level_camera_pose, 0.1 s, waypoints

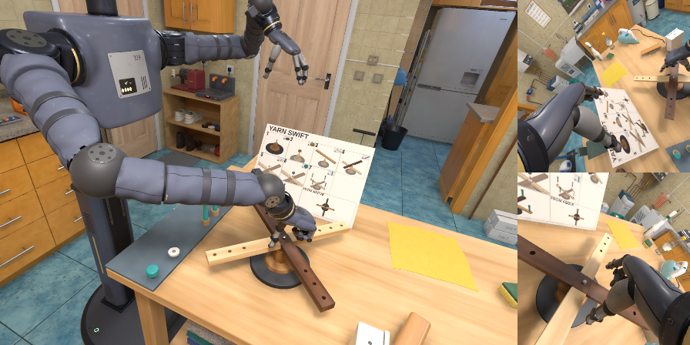R 133 516 559, -2 100 6, 91 -1 40, 72, tips 16 -12 123, 16 105 124, 6 43 75, -10 40 66, -21 39 60. L 92 170 906, 0 100 0, -92 0 40, 96, tips 15 12 123, 21 -106 124, 4 -106 125, -13 -107 122, -28 -104 102. Base. Camera 648, 4 50 87, 100 -8 0
R533629390498600506591499540072t500500500i500500500m500500500r500500500l500500500 L523542477500600500408500540096t500500500i500500500m500500500r500500500l500500500 B500500500

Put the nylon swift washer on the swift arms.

R532629390498600507591499542065t499509501i499491501r500500501l501500500 B500500499
